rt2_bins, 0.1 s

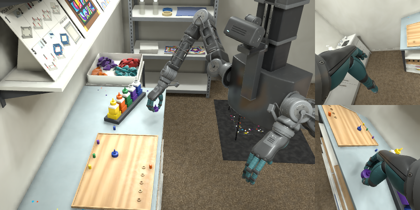R 248 -525 73, 0 0 -100, 100 -3 0, 27, tips 15 25 124, 24 67 125, 7 68 125, -10 42 56. L 451 339 378, 1 0 -100, -100 0 -1, 96, tips 15 12 123, 21 -106 124, 4 -106 125, -13 -107 122. Base. Camera 1149 761 1103, -49 -69 -54, -81 58 0

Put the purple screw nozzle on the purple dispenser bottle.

0 129 115 138 130 128 142 223 128 130 127 127 126 127 128 127 127 128 128 128 128 128 128 128 128 128 0 128 128 128 128 128 128 128 128 128 128 128 128 128 128 128
